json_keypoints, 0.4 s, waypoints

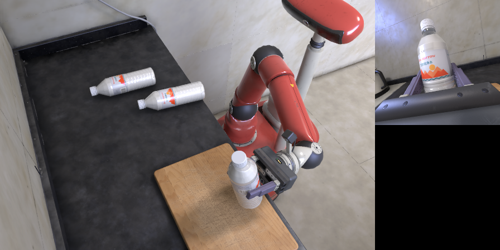R 408 477 955, 97 8 22, 9 -99 -5, 64. Camera 687 780 1635, -27 -58 -77, -90 43 0
{"arm": {"points": [290.7, 467.4, 928.9, 403.6, 518.9, 956.7, 411.5, 435.7, 952.9]}}

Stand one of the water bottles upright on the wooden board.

{"arm": {"points": [283.0, 532.8, 887.0, 383.6, 583.4, 941.2, 394.1, 514.3, 941.2]}}
